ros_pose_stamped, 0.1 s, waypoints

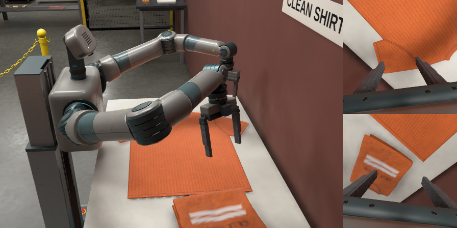R 592 -340 1051, 13 -22 -97, 85 52 0, 128. L 717 204 960, 0 0 -100, -84 55 0, 89. Base. Camera 333 -1327 1733, 7 87 -48, 100 -8 -1
right_pose: {position: {x: 0.5917, y: -0.3404, z: 1.0506}, orientation: {x: 0.486, y: 0.864, z: -0.064, w: 0.114}}
right_gripper: {position: 0.1280}
left_pose: {position: {x: 0.7168, y: 0.2041, z: 0.9597}, orientation: {x: 0.476, y: -0.879, z: 0.001, w: 0.001}}
left_gripper: {position: 0.0889}
base: {forward: 0.0000, left: 0.0000, turn_left: 0.000}

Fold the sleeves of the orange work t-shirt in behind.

right_pose: {position: {x: 0.6125, y: -0.3320, z: 1.0306}, orientation: {x: 0.485, y: 0.865, z: -0.063, w: 0.112}}
right_gripper: {position: 0.1080}
left_pose: {position: {x: 0.7317, y: 0.2029, z: 0.9547}, orientation: {x: 0.499, y: -0.867, z: 0.001, w: 0.002}}
left_gripper: {position: 0.0818}
base: {forward: 0.0000, left: -0.0001, turn_left: 0.000}
